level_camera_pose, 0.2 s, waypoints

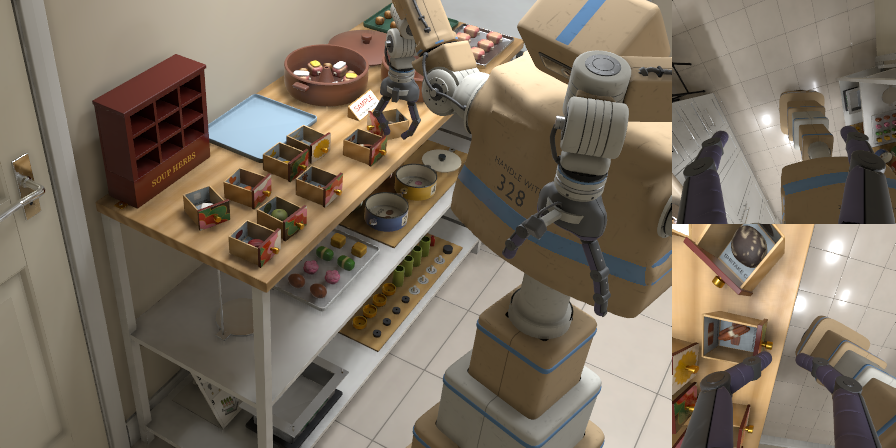R 183 1068 1707, 0 100 0, 93 0 -37, 27, tips 0 -22 146, 0 21 146. L 320 740 828, 0 100 0, -68 0 73, 126, tips 0 75 146, 0 -74 147. Base. Camera 1158, 2 62 78, 100 -4 0
R546767677500600500593500463027t500500500i500500500 L580685457500600500432500573126t500500500i500500500 B500500500

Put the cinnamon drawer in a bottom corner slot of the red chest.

R545767677500600499590500456056t500481500i500520500
